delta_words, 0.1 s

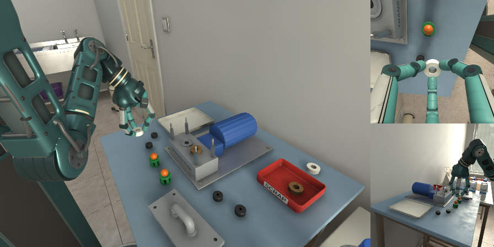R -174 319 505, -1 100 0, -99 -1 -15, 27, tips 0 -22 152, 20 12 152, -18 11 152. Base. Camera 435, -3 52 85, 100 6 0

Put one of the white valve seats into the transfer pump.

R right 48 up 21 near 5 cw 5 tipright 1 close 15t500513494i485491493m516491491 B500500500
